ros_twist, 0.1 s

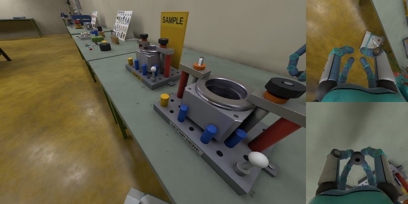R 507 -274 913, 0 -1 -100, -73 68 -1, 27, tips 0 -19 122, 21 0 122, 0 22 122, -20 0 123. L 313 444 1109, 0 0 -100, 88 -47 0, 24, tips 0 19 123, 19 0 123, 0 -19 123, -19 0 124. Base. Camera 157 26 1033, 71 23 -66, 31 -95 0

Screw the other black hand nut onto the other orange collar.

right_twist: {linear: {x: -0.090, y: 0.200, z: 0.074}, angular: {x: 0.10, y: -0.02, z: 1.41}}
right_gripper: {position: 0.012}
right_thumb: {thumb_x: 0.000, thumb_y: 0.000, thumb_z: 0.000}
right_index: {index_x: 0.000, index_y: 0.000, index_z: 0.000}
right_middle: {middle_x: 0.000, middle_y: 0.000, middle_z: 0.000}
right_ring: {ring_x: 0.000, ring_y: 0.000, ring_z: 0.000}
left_twist: {linear: {x: 0.000, y: 0.000, z: 0.000}, angular: {x: 0.00, y: 0.00, z: 0.00}}
left_gripper: {position: 0.025}
left_thumb: {thumb_x: 0.000, thumb_y: 0.000, thumb_z: 0.000}
left_index: {index_x: 0.000, index_y: 0.000, index_z: 0.000}
left_middle: {middle_x: 0.000, middle_y: 0.000, middle_z: 0.000}
left_ring: {ring_x: 0.000, ring_y: 0.000, ring_z: 0.000}
cmd_vel: {linear: {x: 0.000, y: 0.000}, angular: {z: 0.00}}
